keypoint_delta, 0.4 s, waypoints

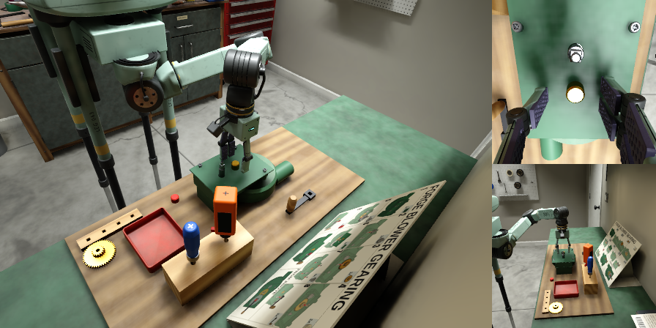R 12 485 543, 0 100 -1, -68 0 74, 59. Camera 623, 5 68 73, 100 -8 0

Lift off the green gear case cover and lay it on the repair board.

R500510501488500514513500486
